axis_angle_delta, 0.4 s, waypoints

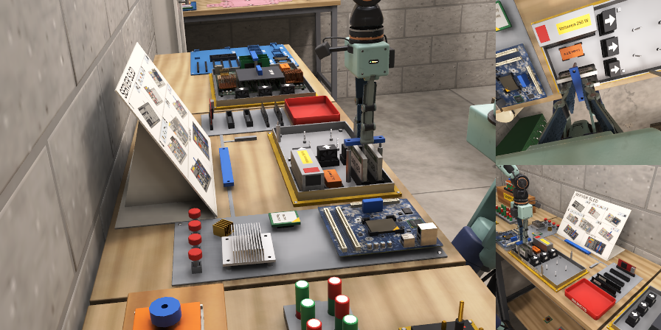R 322 -86 108, -1 0 -100, 0 -100 0, 17. Base. Camera 643 953 511, -7 -91 -40, -99 10 -6

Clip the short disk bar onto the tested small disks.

position: 0.0 0.0 -1.1; rotation: -0.56 -0.10 -0.82 0.5; gripper: 1.0
base: 0.0 0.0 0.0
